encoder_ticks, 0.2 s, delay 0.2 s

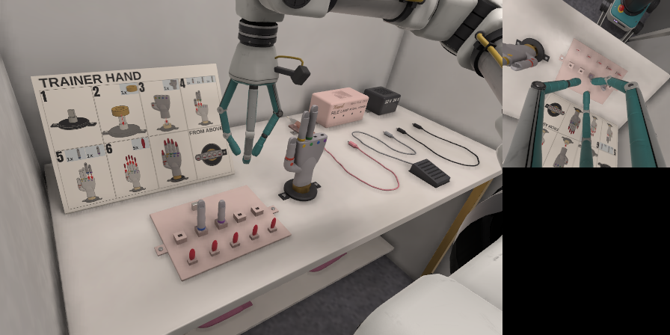R joints 116 44 -89 123 109 -94 -7, 498 -114 202, 0 1 -100, 3 100 0, 25, tips 0 -19 200, 16 9 199, -16 10 200. Torso joints 255. Camera 68 182 525, 67 -48 -56, -54 -84 8
3369,2545,1033,3453,3289,980,1963,25,0,-19,200,16,9,199,-16,10,200,255

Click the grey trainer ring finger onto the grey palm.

3294,2414,981,3393,3192,1055,2020,25,0,-19,200,17,9,199,-16,10,200,257
